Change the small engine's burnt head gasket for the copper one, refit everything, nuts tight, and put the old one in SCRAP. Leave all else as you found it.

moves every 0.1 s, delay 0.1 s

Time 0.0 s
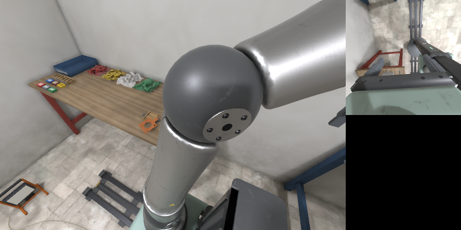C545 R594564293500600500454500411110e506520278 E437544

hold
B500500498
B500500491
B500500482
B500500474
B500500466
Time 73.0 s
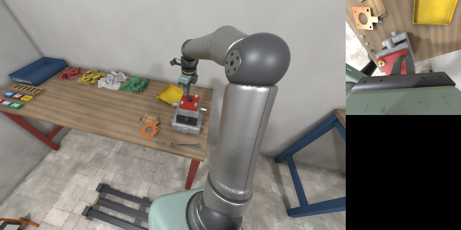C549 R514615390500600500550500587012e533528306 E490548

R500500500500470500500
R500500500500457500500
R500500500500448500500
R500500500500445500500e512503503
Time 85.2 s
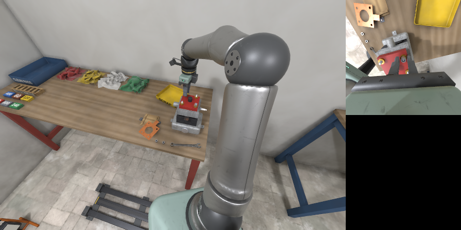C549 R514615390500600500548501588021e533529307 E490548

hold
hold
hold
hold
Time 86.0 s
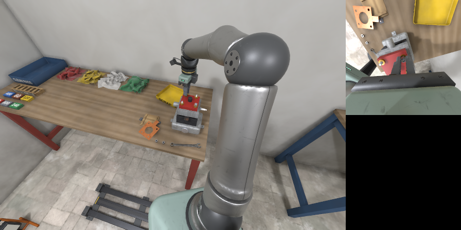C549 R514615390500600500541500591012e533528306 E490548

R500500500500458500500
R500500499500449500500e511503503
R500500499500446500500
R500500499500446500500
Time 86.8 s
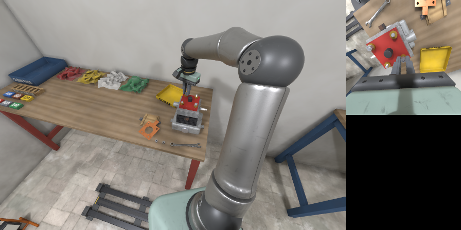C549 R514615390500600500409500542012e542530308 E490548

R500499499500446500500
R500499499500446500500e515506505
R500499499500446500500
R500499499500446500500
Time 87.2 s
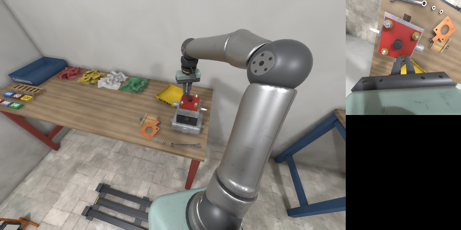C549 R514615390500600500408500461012e548533310 E490548

R500499499500446500500
R500499499499446500500e518509507
R500499499500446500500
R500498499500446501500
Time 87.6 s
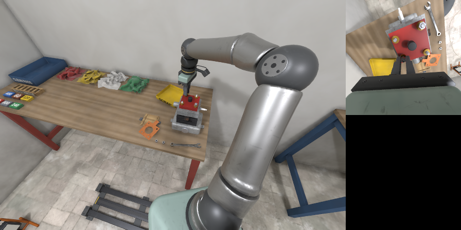C549 R514615390500600500467500406012e555536312 E490548

R500498499500446500500e519513508
R500498499500446500500
R500498499500447501500
R500498499500448500500
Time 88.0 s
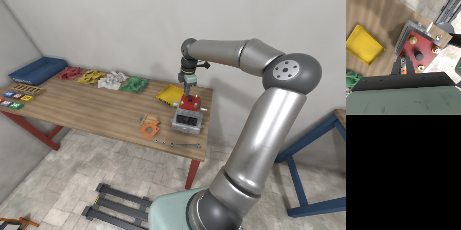C549 R514614390500600500548500412012e563542315 E490548

R500499500500454500500e514515509
R500500500499463500500
R500500500500479500500
hold
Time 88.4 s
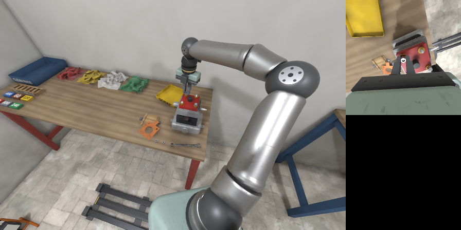C549 R514614390500600500586500449012e568547318 E490548

hold
hold
R500495500
R500488500500501500500
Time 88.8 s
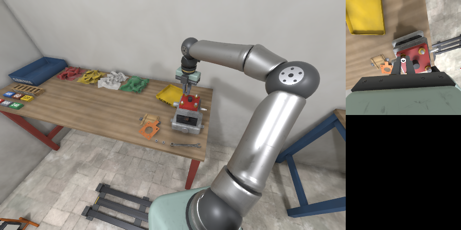C549 R514613390500600500586500450012e568546318 E490548

R500481500500505500500
R499478498500511500500
R494483491499522500500
R488491483499534500500e488482484
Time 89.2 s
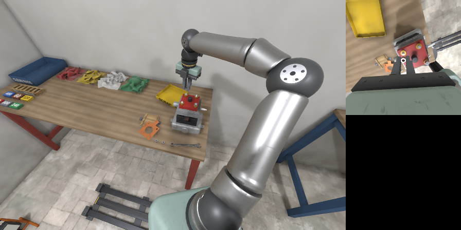C549 R513605389500600500579500439012e566544316 E490548

R483499476500542500500e485478479
R481505471500546500500
R480508470500547500500
R481509471499548500500
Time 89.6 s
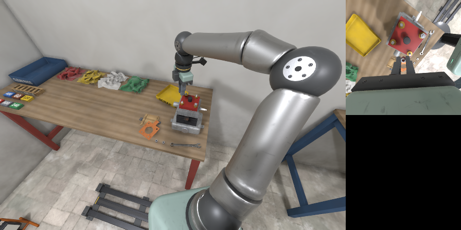C549 R505607377500600500517500401012e555531303 E490548

R481510472499548500500
R482512473500548500500e473484476
R484515475500548500500e476488480
R485518477499548500500e478491485
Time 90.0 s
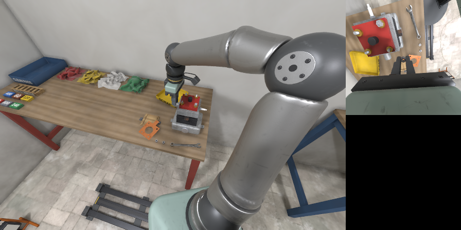C549 R497612365500600500445500416012e543524293 E490548

R486526479499546500500e482495492
R487535482500543500500e487499501
R491546487500538500500e493504514
R495555492500535500500e496509526
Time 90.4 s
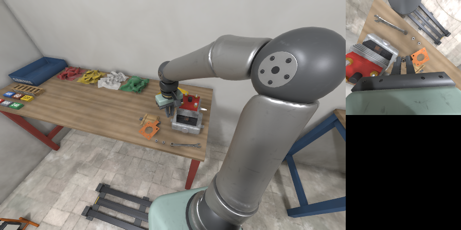C549 R492625357500600500408500461012e538522292 E490548

R498559496500533500500e496514534
R499558499500530500500
R499554500501527500500
R499547500501524500500
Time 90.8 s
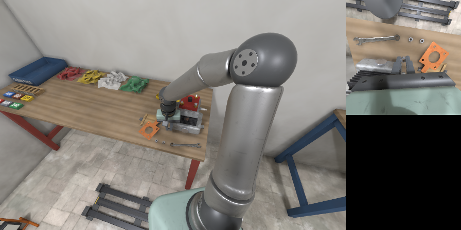C549 R491654356500600499401500514012e534530309 E490548

R500534499500517500500
R501523500500510500500
R500515500501505500500
R500510500
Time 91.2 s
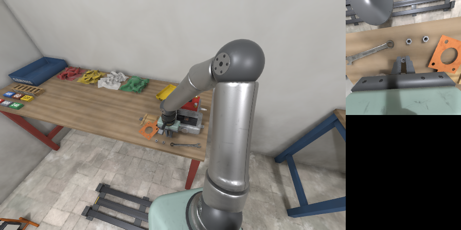C549 R491666355500600500405500532012e529535317 E490548

R500504500
R500501500
hold
hold
R500500500500500500514
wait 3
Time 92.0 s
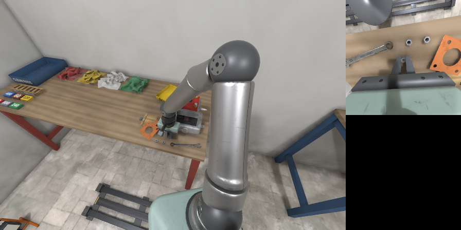C549 R491667355500600500405500532012e529535317 E490548

hold
hold
R500497500
R500491500
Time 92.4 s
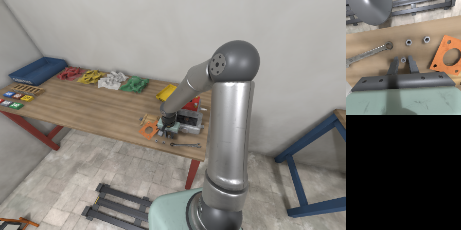C549 R491666355500600500405500532026e529535317 E490548

R500481500500503500500
R500471500499507500500e507488481
R500460501500512500500e507483473
R500450501500518500500e502479463
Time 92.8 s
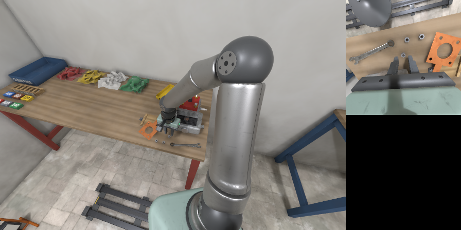C549 R491656355500600500408500539026e531532312 E490548

R500443499500521500500e497480457
R500441500499522500500
R505442502499525500500
R512444506500528500500
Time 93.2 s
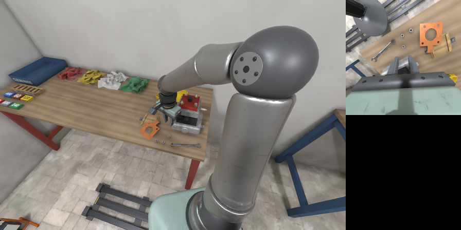C549 R491631356500600500425500567026e530523294 E490548

R520452509500534500500
R527464512499542500500
R533475514499547500500
R538482516500548499500
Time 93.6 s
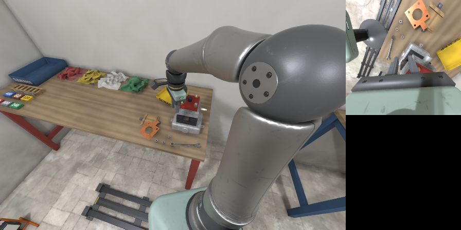C549 R501612360499600500474500597026e528519281 E490548

R541485517500547499500
R542487519500547500500
R537495516500543500500
R527507511500535499500
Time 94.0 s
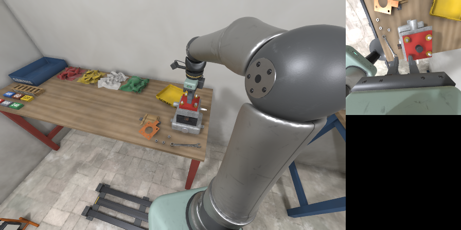C549 R519605368499600500545500589026e531519282 E490548

R516515507500524499500
R506520503500513500500
R501520500500505500500
R499516499
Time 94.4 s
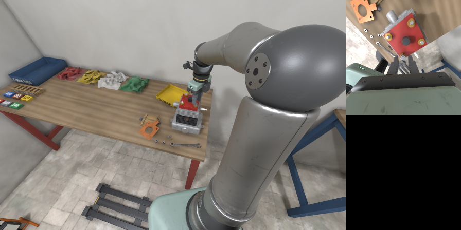C549 R525613370500600499571501571026e533521287 E490548

R500510500
R500504500
hold
hold
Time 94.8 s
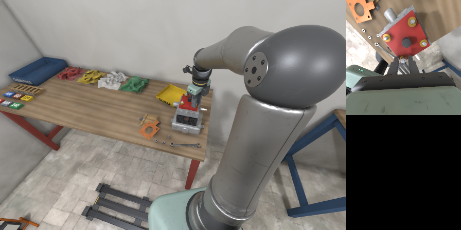C549 R525616370500600499571501571026e533521288 E490548

hold
R500500500500500500474
hold
hold
hold
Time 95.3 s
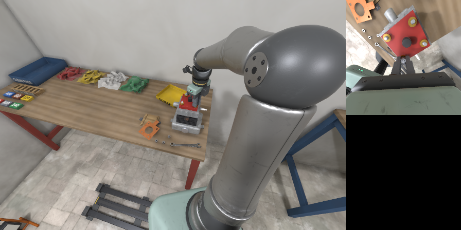C549 R525616370500600500571500571012e533521288 E490548

R500500500500493500500
R500500500500479500500e505500501
R500500500500464500500
R500500500500454500500
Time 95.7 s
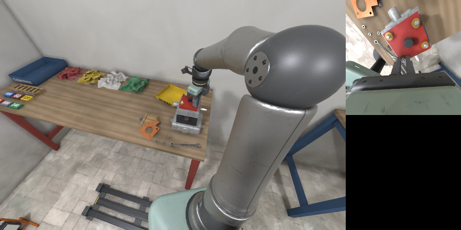C549 R525616370500600500553500585012e534521288 E490548

R500500500500449500500
R500500501500448500500
R500500501500448500500
R500500501500448501500
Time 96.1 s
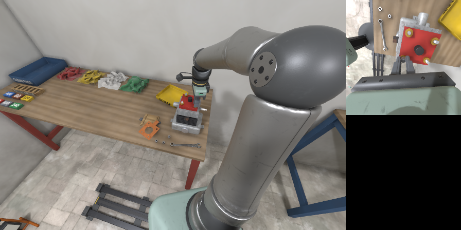C549 R525616370500600500489500599012e535521288 E490548

R500500501500448501500e507501501
R500500501500448500500
R500500501500447500500
R500500501500447500500
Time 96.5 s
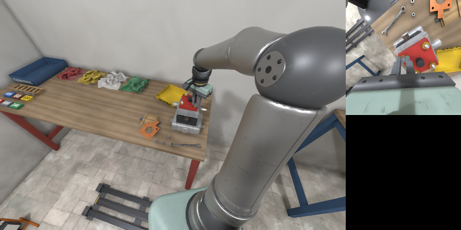C549 R525616370500600499415500552012e538521288 E490548

R500500501500448500500
R500500501500448500500e509502501
R500500501500448500500
R500500501500448501500
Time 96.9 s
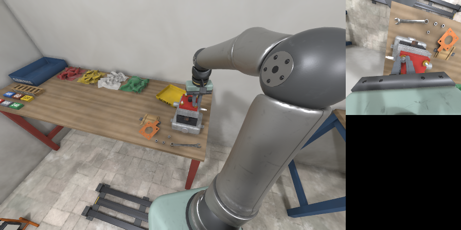C549 R525616370501600500401500484012e540522288 E490548

R500500501500447501500
R500500501500447500500
R500500501500448500500e512502501
R500500501500448500500
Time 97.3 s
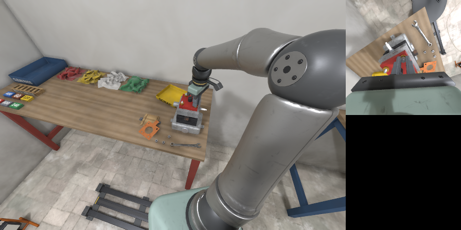C549 R525616370500600499452500412012e545523289 E490548

R500500501500448500500
R499500501500448501500e516504502
R500500501500448501500
R500500501500447500500
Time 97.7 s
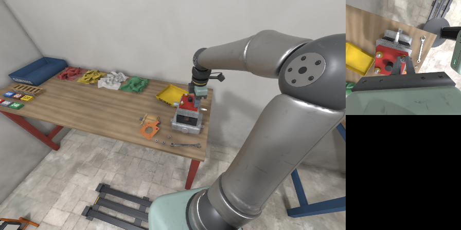C549 R525616370500600499530499405012e551525290 E490548

R500500501500452500500e521508504
R500499501500460501500
R500499501500472501510
R500499501501487500509
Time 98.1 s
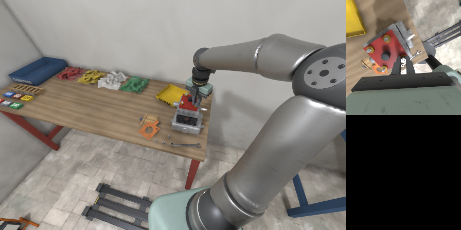C549 R525615370500600499583500444013e559527292 E490548

R500500500
hold
hold
hold
R500500500500516500500
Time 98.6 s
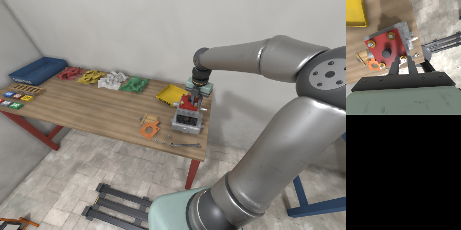C549 R525615370500600500587500450021e559527292 E490548

R500500500500532500500
R499500500500543500500
R500500500500551500500
R500500500500555500500
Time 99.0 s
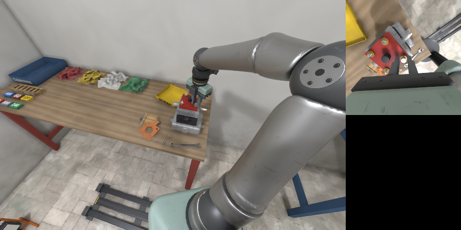C549 R525615370500600500558500419021e553525290 E490548

R500500500500555500500e486495497
R500500500500555500500
R500500499500555500500
R499500499500555500500
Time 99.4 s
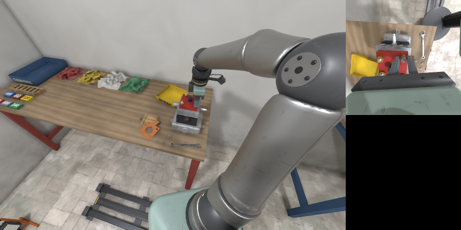C549 R525616370500600500467500406021e544522289 E490548

R500500500500555500500
R500500501500555500500
R500500500500555500500
R500500500500555500500e496499499
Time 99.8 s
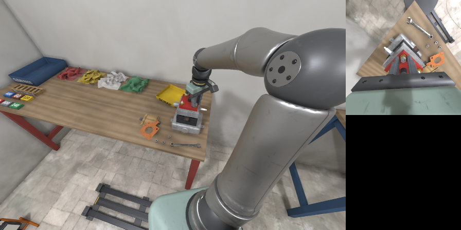C549 R525616370500600500412500453021e541522288 E490548

R500500500500556500500
R501500500500555500500
R500500500500555500500
R500500499500555500500
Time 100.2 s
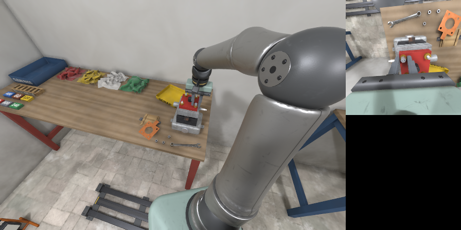C549 R525616370500600500411500545021e537521288 E490548

R500500500500555500500
R500500500500555500500
R500500500500555500500
R499500500500555500500
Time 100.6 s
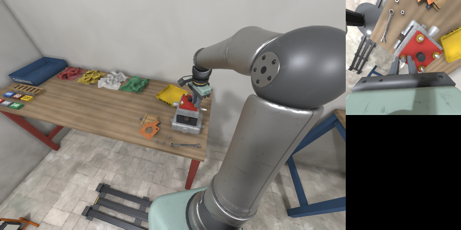C549 R525616370500600500465500594021e535521288 E490548

R500500500500555500500e499500500
R500500500500555500500
R500500499500554500500
R499500500500547500500
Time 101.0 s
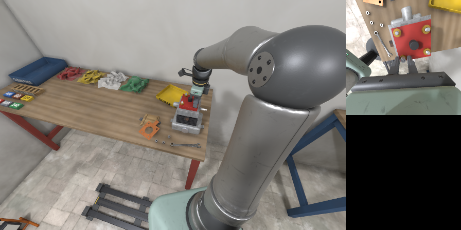C549 R525616370500600500547500588021e534521288 E490548

R500500500500537500479
R500500500500521500500
hold
hold
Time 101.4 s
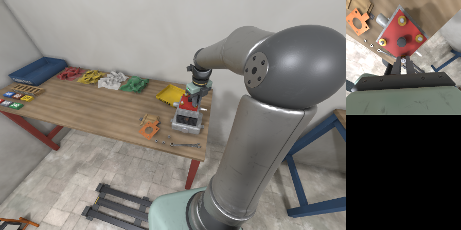C549 R525616370500600500587500550013e533521287 E490548

R500500499500497500500
R500499499500484500500
R499499499500469500500
R499499499500457500500
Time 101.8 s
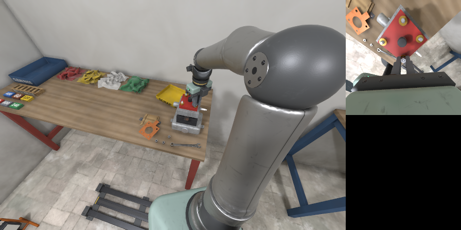C549 R525616370500600500582500558012e533521287 E490548

R500499500500448500500
R500499500500444500500e507501501
R500499500500444500500
R500499500500445500500
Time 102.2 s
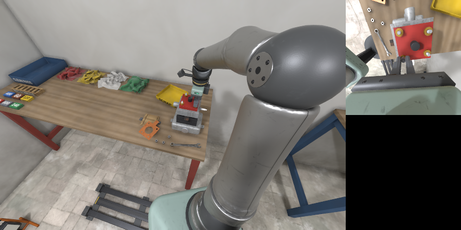C549 R525616370500600500510500599012e535521287 E490548

R500499500500445500500
R500499500500445500500
R500499500500445500500
R500499500500445500500
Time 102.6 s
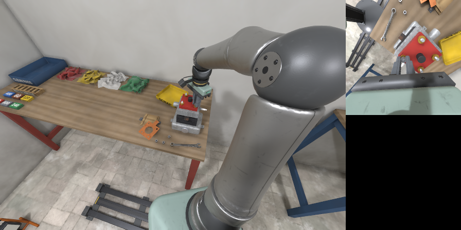C549 R525616370500600500440500580012e536521288 E490548

R499499500500445500500e508501501
R499499500500445500500
R499499500500445501500
R499499500500444501500
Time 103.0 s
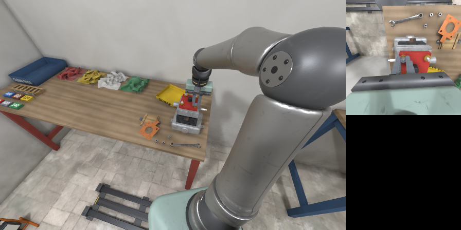C549 R525616370500600500400500508012e539521288 E490548

R499499500500444500500
R499499500500445500500e510502502
R499499500500445500500
R499499500500445501500
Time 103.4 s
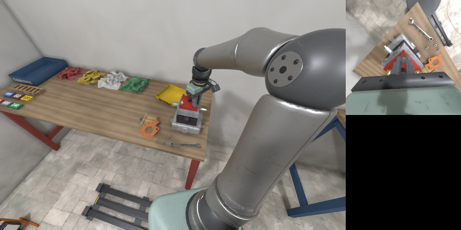C549 R525616370500600500436500423012e543522288 E490548

R499499500500445501500
R499499500500445500500e515504503
R499499500500445500500
R499499500500445501500
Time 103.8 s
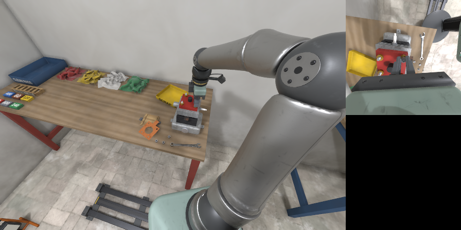C549 R525615370501600500506500400012e548523289 E490548

R499499500500446501500
R499499500500453501500
R499499500500463501510e519508505
R499499500500479500509
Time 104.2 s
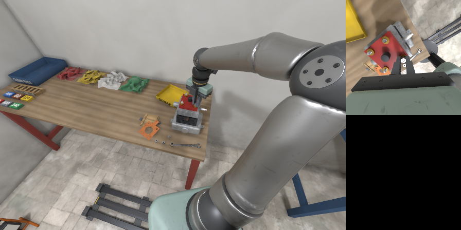C549 R525615370500600500576500435012e555526291 E490548

hold
hold
hold
hold
hold
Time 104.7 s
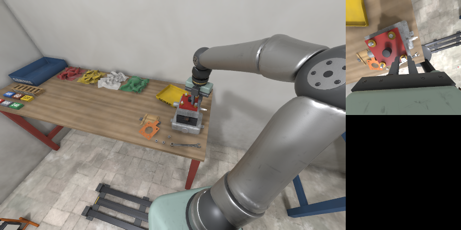C549 R524615370500600500586500450021e558527291 E490548

R500500499500516500500
R500500499500532500500
R500500500500543500500
R501500500500551500500
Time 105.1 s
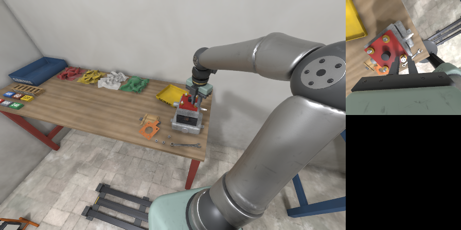C549 R525615370500600500558500418021e553525290 E490548

R500500500500555500500
R499500500500555500500
R500500500500555500500
R500500500500555500500
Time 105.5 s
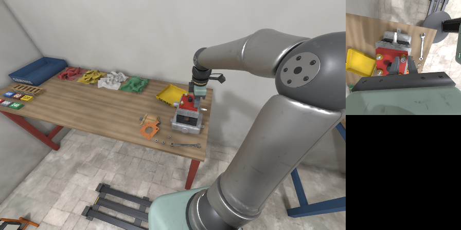C549 R524615370500600500487500401021e546523289 E490548

R500500500499555500500e493499500
R500500500499555500500
R500500500500555500500
R500499500500555500500
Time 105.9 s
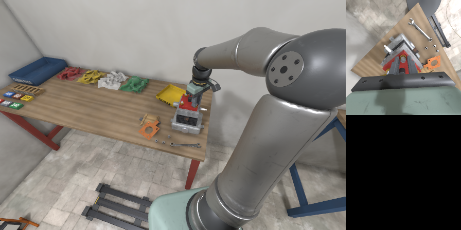C549 R525615370500600500412500453021e541522288 E490548

R500500500500555500500
R500500500500555499500
R500500500500555500500
R500500500500555500500e498500500
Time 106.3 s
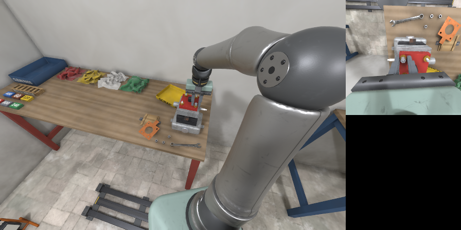C549 R525615370500600500403500526021e538521288 E490548

R501500500499555500500
R501500500500555500500
R500500500500555500500
R499500500500555500500
